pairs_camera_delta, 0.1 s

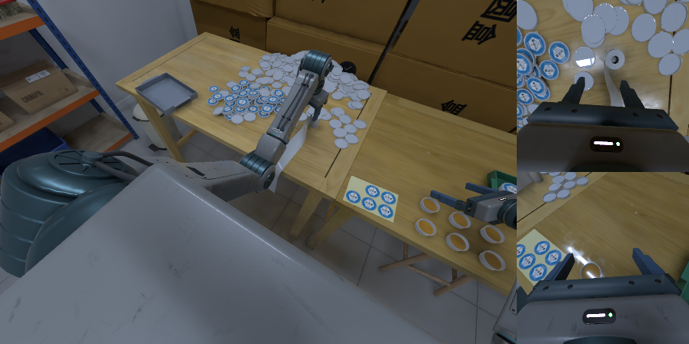R 585 56 583, -15 -30 94, 98 -19 9, 110. L 193 -233 761, 11 38 92, 67 66 -35, 66. Camera 602, 0 -54 -84

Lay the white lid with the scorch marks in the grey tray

R: position x=+0 y=+0 z=+0 rotation rx=+0.0 ry=+0.1 rz=+0.0 | L: position x=-54 y=+22 z=-8 rotation rx=+10.0 ry=-0.8 rz=-15.6 grip=+1
